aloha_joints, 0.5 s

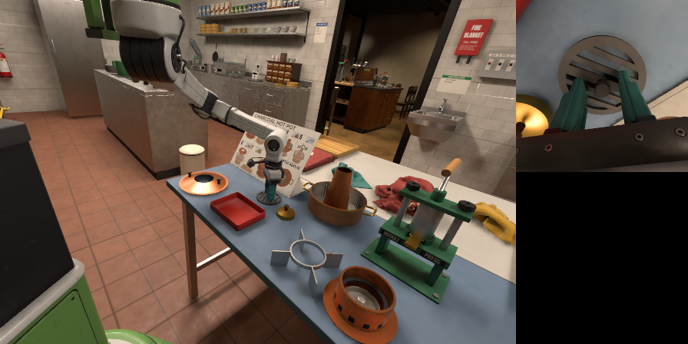R joints -12 67 110 97 -64 -74 -28, 621 -275 23, 0 0 -100, 91 42 0, 40. Torso joints 429. Base. Camera -207 -392 525, 88 19 -44, 24 -97 8
[-0.211, 1.167, 1.924, 1.689, -1.110, -1.299, -0.480, 0.42, 0.429, 0.000, 0.000, 0.000]

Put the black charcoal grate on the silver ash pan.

[-0.211, 1.164, 1.926, 1.686, -1.108, -1.297, -0.478, 0.00, 0.429, 0.000, 0.000, 0.000]
